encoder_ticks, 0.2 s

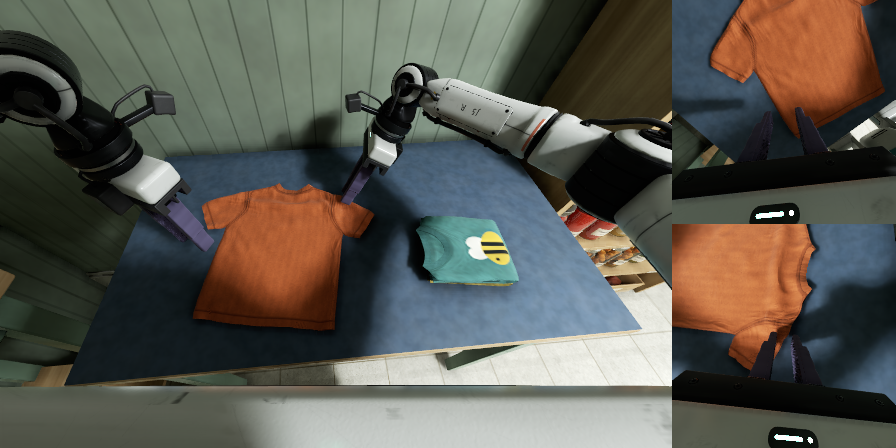R joints 77 18 -83 60 -80 76 -44, 553 -28 28, -11 40 -91, 98 -10 -16, 25. L joints 113 62 -112 123 -79 79 32, 379 239 113, 1 -9 -100, -43 -90 8, 39. Torso joints 322. Base. Head 0 54. Camera 143 0 481, 58 0 -81, 0 -100 0
2929,2251,1107,2732,1142,2916,1549,25,3330,2755,779,3443,1145,2942,2418,39,322,0,0,2048,2047,2667

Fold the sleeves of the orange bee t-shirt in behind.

2934,2251,1108,2732,1138,2912,1555,25,3330,2755,779,3444,1145,2942,2418,39,322,0,0,2048,2047,2667
